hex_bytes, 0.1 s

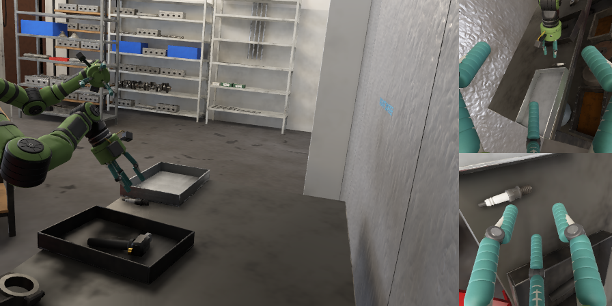R -248 402 1137, 57 82 8, 81 -58 12, 46. L -446 158 1469, 33 12 -94, -92 26 -29, 102. Camera 482, 2 25 97, 100 -9 0

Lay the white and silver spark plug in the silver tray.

85180284F8008008008C8800800800800800800000
